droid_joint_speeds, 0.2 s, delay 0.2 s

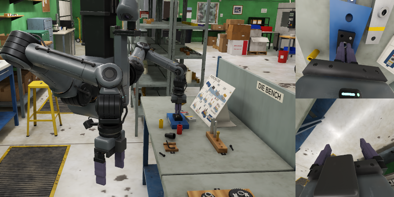R joints 2 127 -6 115 -70 32 118, 353 -497 262, 0 0 -100, 0 -100 0, 94. L joints 58 116 -80 115 -67 4 30, 196 608 75, -1 1 -100, 87 49 0, 9. Torso joints 408. Base. Camera 764 -1159 730, -39 87 -29, 91 42 3

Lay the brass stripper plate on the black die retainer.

[0.00, 0.00, -0.01, 0.00, 0.00, -0.01, 0.00, 0.00, -0.15, -0.06, -0.03, -0.56, 0.07, -0.13, -0.76, 0.28, 0.002, 0.000, 0.000, 0.00]
